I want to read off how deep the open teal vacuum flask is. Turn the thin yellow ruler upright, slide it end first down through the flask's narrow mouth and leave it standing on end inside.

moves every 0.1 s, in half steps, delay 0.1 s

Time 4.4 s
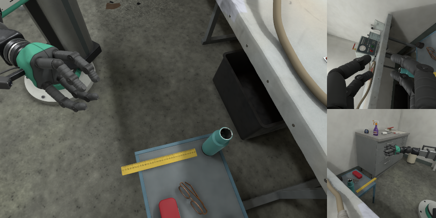C564 R465583297586505449481596478036t518474646i518526647m482526647r482474647e397580348

R476484471522522479500
R476486471521520476500
R479490476518518480500
R484494481514514485500
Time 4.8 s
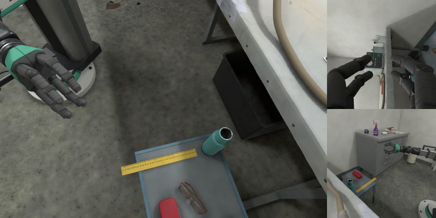C564 R460580290577501437496600496036t518474646i518526647m482526647r482474647e397579349

R490496489509508490500
hold
hold
R500500500
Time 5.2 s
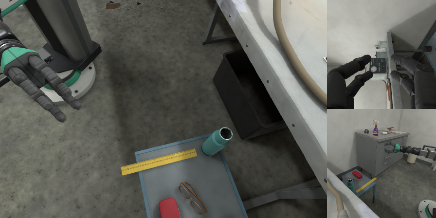C564 R458579289575500434500600500036t518474646i518526647m482526647r482474647e397579349

R500502500
R500508500e500508500
R500516500e500518500
R500524500e500524500
R500530500e500530500
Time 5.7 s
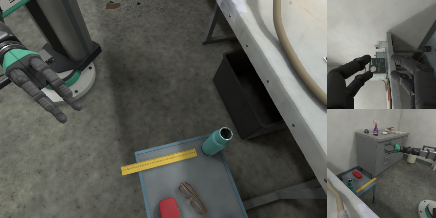C564 R458582289575500434500600500036t518474646i518526647m482526647r482474647e397583349

R500538500e500536500
R500546500e500540500
R500550500e500542500
R500556500e502542500
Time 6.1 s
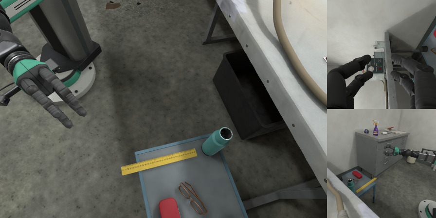C564 R458591289575500434500600500036t518474646i518526647m482526647r482474647e397592349

R500554500e502542500
R500548500e500542500
R500548500e500542500
R500548500e500542500
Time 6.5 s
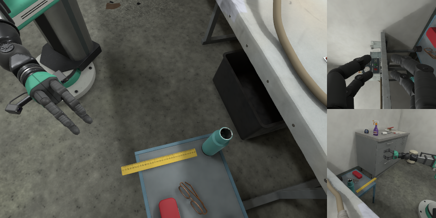C564 R458601289575502434499600501036t518474646i518526647m482526647r482474647e397602349

R500550500e500542500
R500550500e500542500
R500548500e500542500
R500548500e500542500
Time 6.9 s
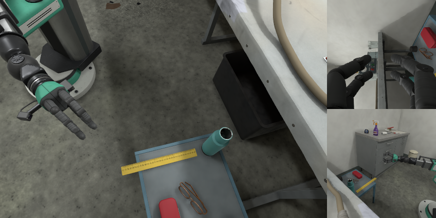C564 R458612289575502434498600501036t518474646i518526647m482526647r482474647e397612349

R500550500e502542500
R500546500e500542500
R500546500e500542500
R500548500e500542500
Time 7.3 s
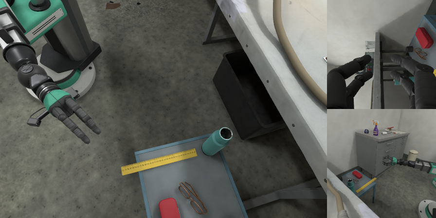C564 R458621289575501434499600501036t518474646i518526647m482526647r482474647e397622349

R500548500e500542500
R500548500e500542500
R500548500e500542500
R500550500e500542500
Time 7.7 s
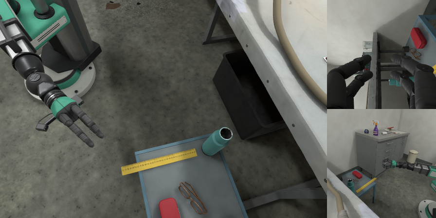C564 R458631289575502434499600501036t518474646i518526647m482526647r482474647e397632349

R500548500e500542500
R500548500e500542500
R500548500e500542500
R500548500e500542500
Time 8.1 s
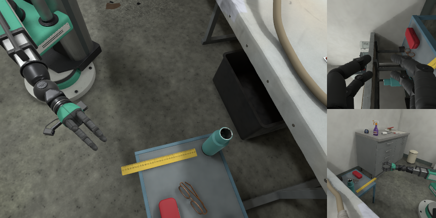C564 R458641289575502434499600501036t518474646i518526647m482526647r482474647e397642349

R500548500e502542500
R500548500e500542500
R500548500e500542500
R500546500e500542500
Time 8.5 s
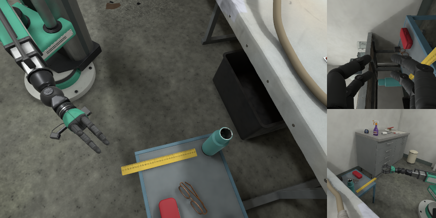C564 R458651289575502434499600501036t518474646i518526647m482526647r482474647e397652349

R500542500e500542500
R500536500e500542500
R500526500e500530500
R500516500e500518500
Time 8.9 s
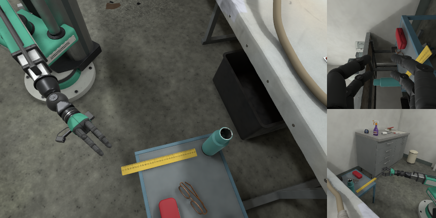C564 R458660289575500434500600500036t518474646i518526647m482526647r482474647e397660349

R500508500e500508500
hold
hold
hold
R500502500
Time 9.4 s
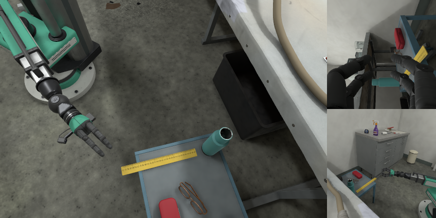C564 R458661289575500434500600500036t518474646i518526647m482526647r482474647e397661349

R500512500e500512500
R500528500e500528500
R500542500e500540500
R500552500e500544500
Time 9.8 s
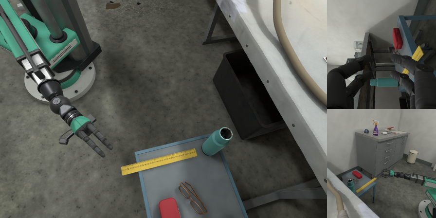C564 R458667289575500434500600500036t518474646i518526647m482526647r482474647e397667349

R500556500e502544500
R500554500e502542500
R500550500e502542500
R500548500e500542500
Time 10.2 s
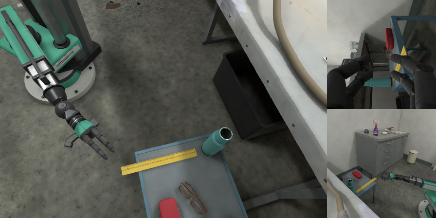C564 R458678289575502434498600501036t518474646i518526647m482526647r482474647e397677349

R500548500e500542500
R500548500e500542500
R500548500e500542500
R500546500e500542500
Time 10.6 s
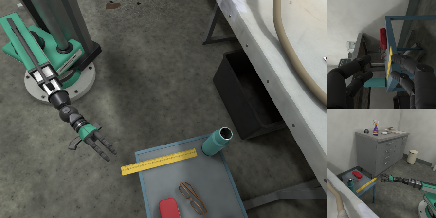C564 R458688289575502434499600501036t518474646i518526647m482526647r482474647e397687349

R500536500e500542500
R500522500e500530500
hold
hold
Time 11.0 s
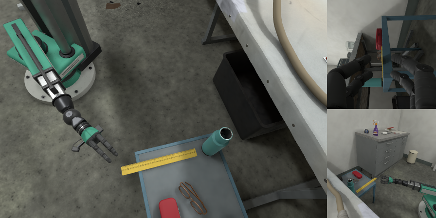C564 R458693289575500434500600500036t518474646i518526647m482526647r482474647e397693349

R519500484t500502500i500497500m500497500r500503500
R538500471t500504500i500495500m500495500r500505500
R551500463t500504500i500495500m500495500r500506500
R555500462t500504500i500494500m500494500r500506500
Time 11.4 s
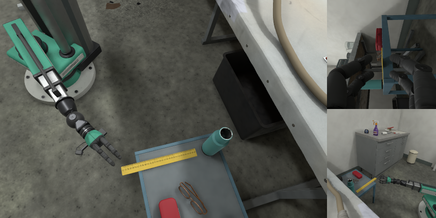C564 R465693283575500434500600500028t518477646i518522647m482522647r482478647e404693343

R548500465t500504500i500494500m500494500r500506500
R538500473t500504501i500494500m500494500r500506500
R527500482t500504501i500494500m500494500r500506500
R519500488t500505500i500494500m500494500r500506500
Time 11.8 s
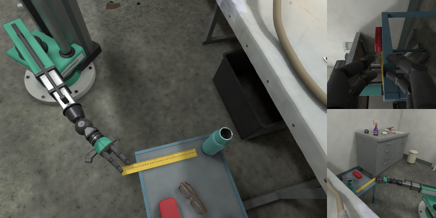C564 R474693277575500434500600500017t518482647i518515647m482515647r482485647e412693337

R510500494t500506500i500494500m500494500r500506500
Rt500506500i500494500m500494500r500506500
R500500500t500506500i500494500m500494500r500506500
Rt500506500i500494500m500494500r500506500
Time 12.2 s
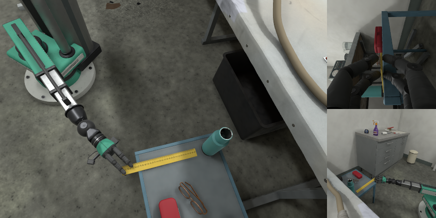C564 R475693276575500434500600500003t518490647i518508647m482509647r482492647e413693336

Rt500506499m500499499r500501499
Rt500507496i500489494m500488494r500512494
Rt500519489i500471481m500470481r500530481
Rt500529480i500458466m500457467r500542467
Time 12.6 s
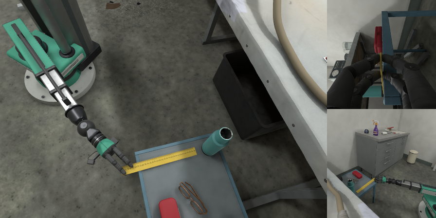C564 R475693276575500434500600500000t518493646i518506647m482507646r482493646e413693336

Rt500532478i500456463m500455463r500545463
Rt500531478
Rm500456464r500544464
hold
Rt500530479
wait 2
R500494500
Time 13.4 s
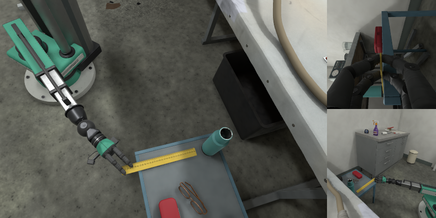C564 R475693276575500434500600500000t518494645i518506646m482506646r482494646e413693336

R500484500e500486500
R500474500e500474500
R500464500e500464500
R500454500e500460500
